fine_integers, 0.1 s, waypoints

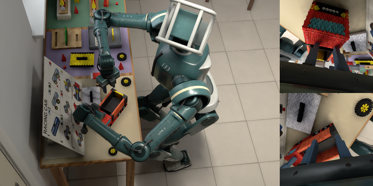R 372 -27 127, -1 1 -100, -88 -47 0, 42. L 438 91 104, -40 -40 -82, 71 -70 0, 34. Base. Camera 482 970 1673, -14 -51 -85, -98 22 3
37158,-2698,12694,-26956,16106,185,4187,43766,9080,10437,25818,10805,-8099,3412,0,0,0

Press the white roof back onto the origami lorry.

38772,-3204,12449,-26150,17398,60,4187,43706,9121,9888,25891,10886,-8123,3422,36,23,-9
